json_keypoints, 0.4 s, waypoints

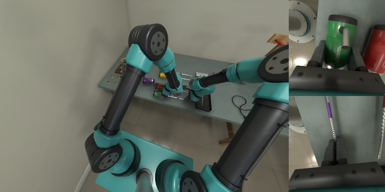R 551 -152 826, -3 29 -96, 100 9 0, 4. L 526 56 826, -8 35 -93, 99 9 -6, 49. Camera 37 25 1490, 53 20 -82, 35 -94 0
{"right": {"points": [553.8, -187.8, 940.2, 538.4, -153.5, 825.6, 562.6, -151.4, 825.5]}, "left": {"points": [535.7, 14.4, 937.7, 560.1, 58.9, 823.6, 491.2, 53.0, 827.6]}}

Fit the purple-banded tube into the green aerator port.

{"right": {"points": [554.4, -189.2, 939.0, 540.9, -154.2, 824.6, 560.9, -152.5, 824.5]}, "left": {"points": [536.1, 10.2, 938.0, 554.0, 52.8, 823.9, 499.2, 48.4, 826.9]}}
